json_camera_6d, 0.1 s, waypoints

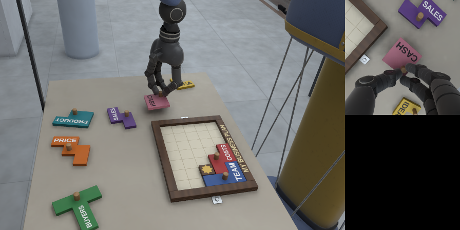R -31 -85 1026, -12 79 61, -79 -44 42, 0, tips 0 -12 176, 15 15 179, -15 5 175. Camera 620, 6 -79 -61
{"arm": {"position": [-0.031, -0.085, 1.026], "rotation": [-0.598, 0.431, -0.676, -0.792, -0.445, 0.418], "gripper": 0.000, "thumb": [0.000, -0.012, 0.176], "index": [0.015, 0.015, 0.179], "middle": [-0.015, 0.005, 0.175]}}

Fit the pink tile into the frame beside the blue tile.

{"arm": {"position": [-0.022, -0.075, 0.969], "rotation": [-0.884, 0.203, -0.421, -0.450, -0.608, 0.654], "gripper": 0.000, "thumb": [0.000, -0.003, 0.173], "index": [0.015, 0.004, 0.175], "middle": [-0.015, 0.004, 0.175]}}
